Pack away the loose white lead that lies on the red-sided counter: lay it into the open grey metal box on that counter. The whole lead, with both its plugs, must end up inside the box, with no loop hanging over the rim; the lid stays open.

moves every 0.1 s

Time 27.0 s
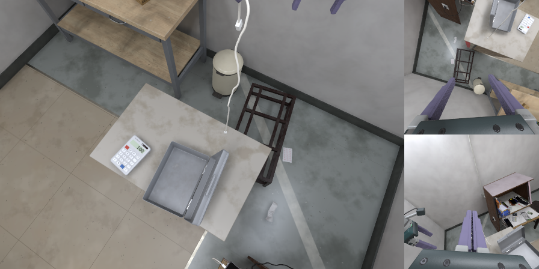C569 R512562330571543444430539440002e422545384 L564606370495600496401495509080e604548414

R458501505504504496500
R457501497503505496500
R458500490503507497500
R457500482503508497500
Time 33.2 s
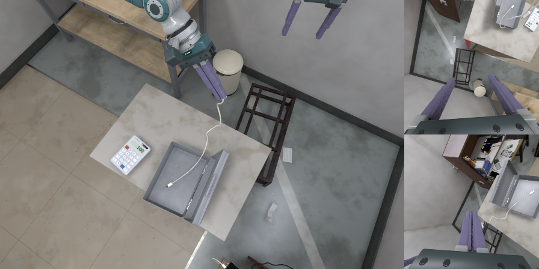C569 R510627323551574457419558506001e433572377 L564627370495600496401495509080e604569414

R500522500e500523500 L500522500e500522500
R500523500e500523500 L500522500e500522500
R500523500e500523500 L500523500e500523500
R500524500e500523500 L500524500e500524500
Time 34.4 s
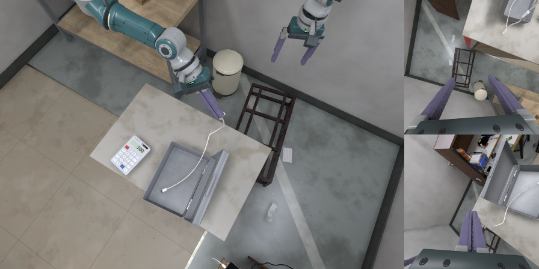C569 R510655323551574457419558506001e433599377 L564655370495600496401495509080e604597414

R500521500e500521500 L500522500e500521500
R500521500e500521500 L500522500e500521500
R500520500e500521500 L500521500e500521500
R500521500e500521500 L500520500e500521500
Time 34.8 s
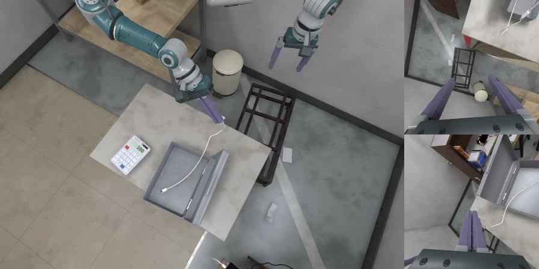C569 R510664323551574457419558506001e433608377 L564664370495600496401495509080e604606414

R500522500e500521500 L500522500e500522500
R500522500e500522500 L500522500e500522500
R500521500e500522500 L500521500e500521500
R500521500e500521500 L500520500e500521500
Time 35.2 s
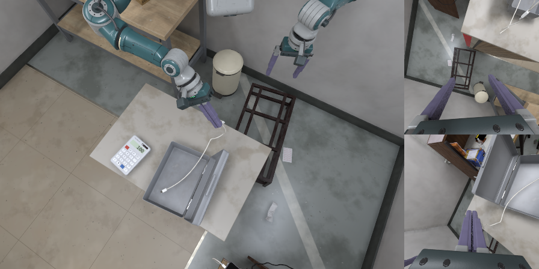C569 R510673323551574457419558506001e433617377 L564673370495600496401495509080e604614414

R500521500e500521500 L500521500e500521500
R500520500e500520500 L500521500e500521500
R500520500e500520500 L500520500e500520500
R500520500e500520500 L500520500e500520500
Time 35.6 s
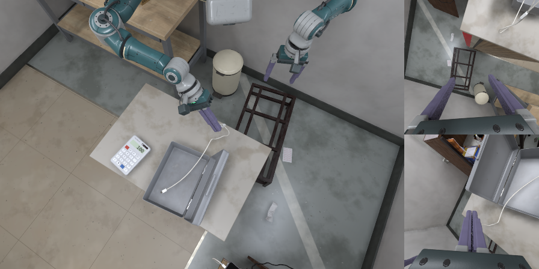C569 R510680323551575457419558506001e433625377 L564680370495600496401495509080e604623414

R500520500e500520500 L500520500e500520500
R500520500e500520500 L500520500e500520500
R500517500e499519500 L500517500e500519500
R500514500e499517500 L500514500e500517500
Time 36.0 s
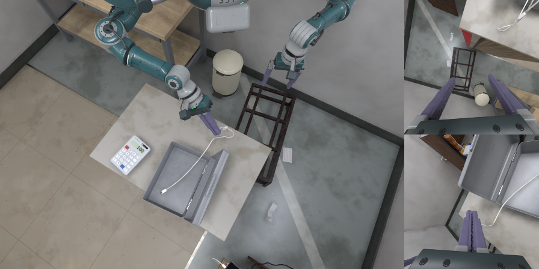C569 R510689323551574457419558506001e433634377 L564689370495600496401495509080e604631414

R500510500e499513500 L500510500e500513500
R500506500e499506500 L500506500
Re500503500
hold
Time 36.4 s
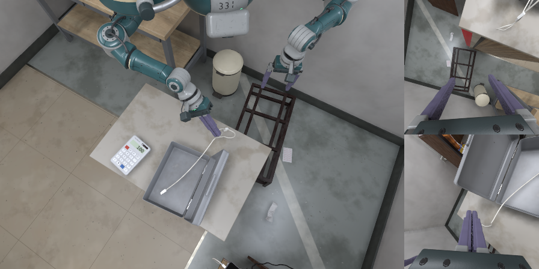C569 R510692323551574456419558506001e432637377 L564692370495600496401495509080e604635414

hold
hold
hold
hold
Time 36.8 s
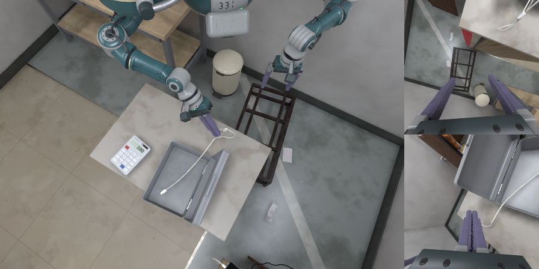C569 R510692323551574456419558506001e432637377 L564692370495600496401495509080e604635414

hold
hold
hold
hold
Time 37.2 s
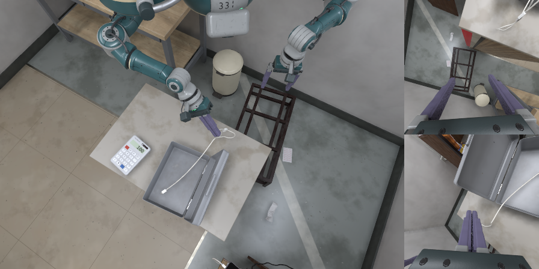C569 R510692323551574457419558506001e432637377 L564692370495600496401495509080e604635414

hold
R492501508497499501500
R481502518493498502500
R469503526489498504500
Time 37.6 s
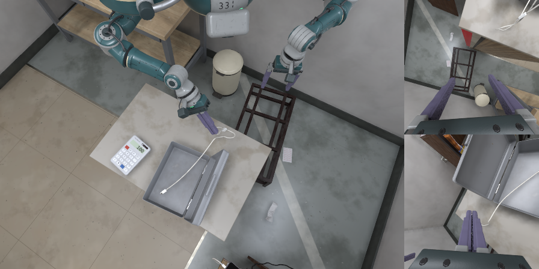C569 R506692326550573454418557502001e428638380 L564692370495600496401495509080e604635414

R460502528486498506500
R454500522485500508500
R452499512484503510500
R452497497485505511500
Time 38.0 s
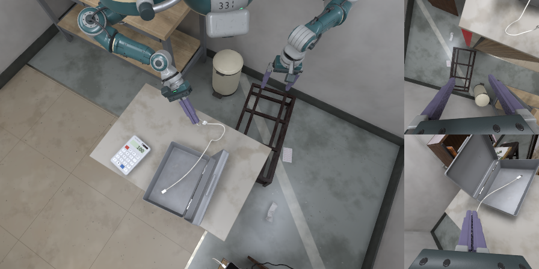C569 R488692335542567439412547491001e414637394 L564692370495600496401495509080e604635414

R453495483486507512500
R455493469488507512500
R457493459490507512500
R463492453493506511500
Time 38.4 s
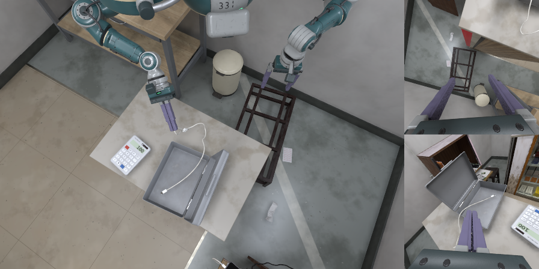C569 R470690325525561425405531493001e411635398 L564692370495600496401495509080e604635414

R468491449494506510500
R472491448495505509500
R475492447496503508500
R477491446497502507500
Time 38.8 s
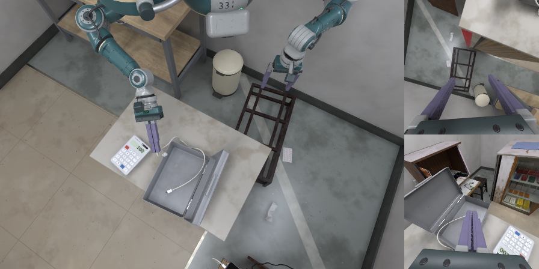C569 R457687303512558419402518497001e415636392 L564692370495600496401495509080e604635414

R478492446497502507500
R477493447497502508500
R478494449497501508500
R481495457498501507500e531497474
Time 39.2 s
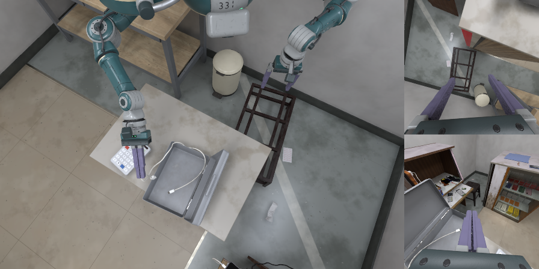C569 R448684282505556417400507499001e425637382 L564692370495600496401495509080e604635414

R485497465498501506500
R487497470498500506500
R488500476499500507500
R490507488499499510500
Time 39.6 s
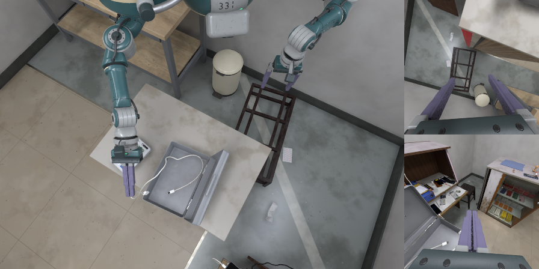C569 R442683270500554416400499500001e438637374 L564692370495600496401495509080e604635414

R494516503500498511500
R502520517501497508500
R509518526502498503500
R514517530502498501500
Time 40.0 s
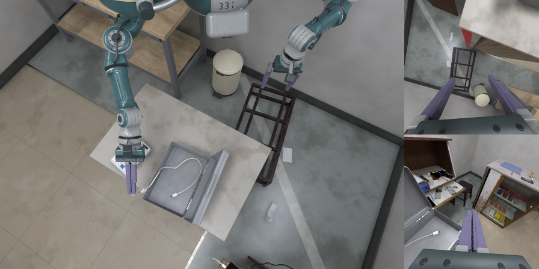C569 R441689273496555417401487497001e434639376 L564692370495600496401495509080e604635414

R523523529504496499500
R534530525506494497500e497506504
R543533513507493496500e514508494
R548534502507492496500e529511487
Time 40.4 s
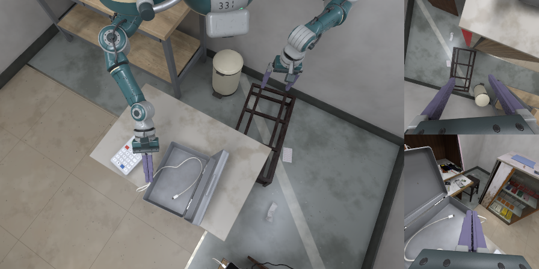C569 R454701284503561421401491488001e432642378 L564692370495600496401495509080e604635414

R544530495506492497500e537511484
R539526492505493498500
R535522493504493498500
R535522500504494498500
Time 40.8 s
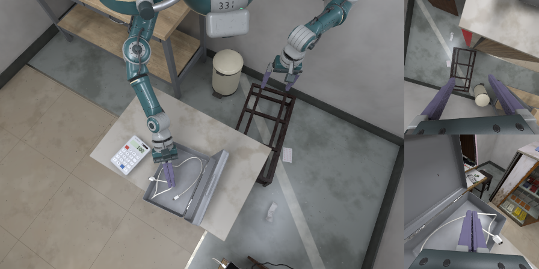C569 R469712282513566426402495479001e449646372 L564692370495600496401495509080e604635414

R534524506504494498500
R529524513504495499500
R519520519504496499500e497508504
R511515523503497499500e481503504
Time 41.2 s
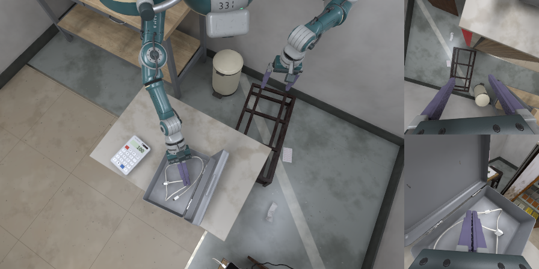C569 R482721285520569431404498471001e457652373 L564692370495600496401495509080e604635414

R509514524503498499500
R509517525503498500500
R508520524502498500500
R504517516
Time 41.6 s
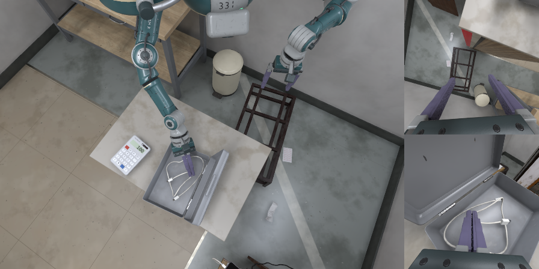C569 R486728295522572435405500468001e450655376 L564692370495600496401495509080e604635414

R502512508
R501506502
hold
hold
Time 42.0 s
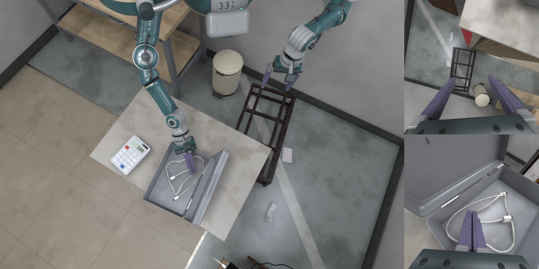C569 R487732298523572435405500467001e451657377 L564692370495600496401495509080e604635414

R500500500501500500521
hold
hold
hold
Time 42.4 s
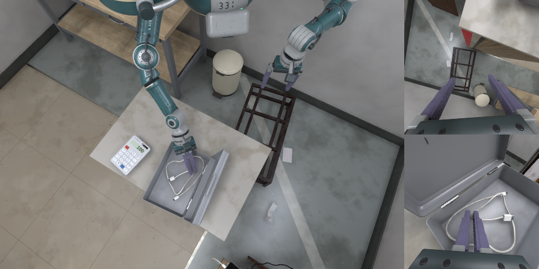C569 R487732298523573435405501467012e451657376 L564692370495600496401495509080e604635414

hold
hold
hold
R499496503
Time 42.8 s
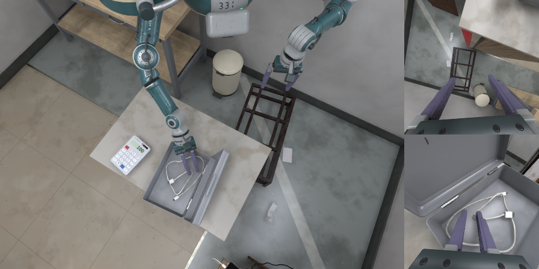C569 R487732298523573435405501467022e451657376 L564692370495600496401495509080e604635414

R497489508
R494479516
R492470522
R490462528
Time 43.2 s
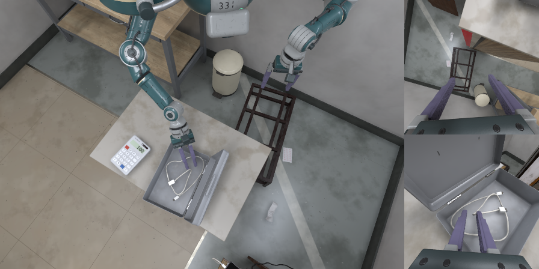C569 R485724304523573435405501467022e439653379 L564692370495600496401495509080e604635414

R489458531500500500527
R489455533e462474515
R490456533500500500540e467473516
R491459532500500500540
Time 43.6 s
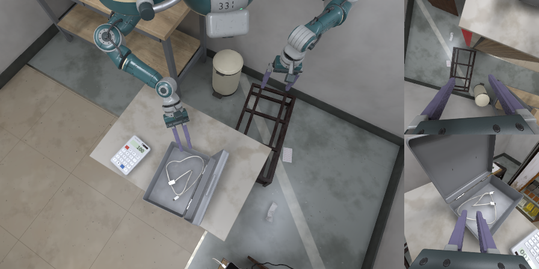C569 R481708315523572435405500468022e424643385 L564692370495600496401495509080e604635414

R492461530501499500540
R493469524501499500540
R495478517501500500537
R497489510
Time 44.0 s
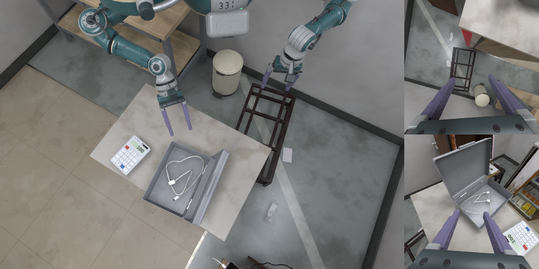C569 R478693327523573435406500467061e416637391 L564692370495600496401495509080e604635414

R499496504
hold
hold
R500500500
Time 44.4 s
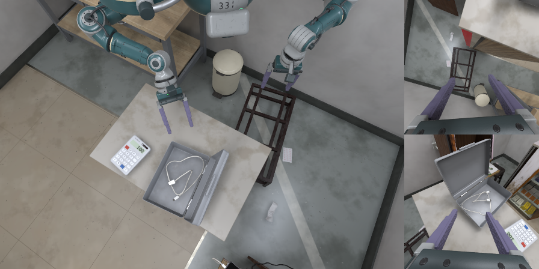C569 R478692328523573435405501467073e416636392 L564692370495600496401495509080e604635414

hold
hold
hold
hold
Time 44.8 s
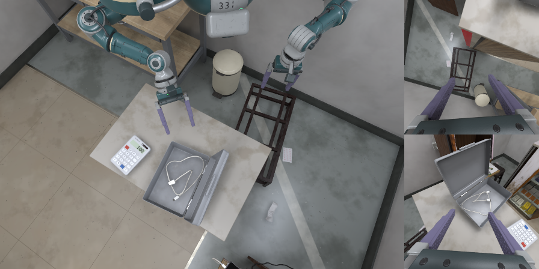C569 R478692328523573435405501467080e416636392 L564692370495600496401495509080e604635414

hold
hold
hold
hold
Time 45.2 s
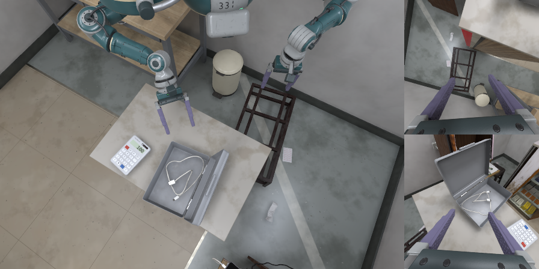C569 R478692328523573435405501467080e416636392 L564692370495600496401495509080e604635414

done
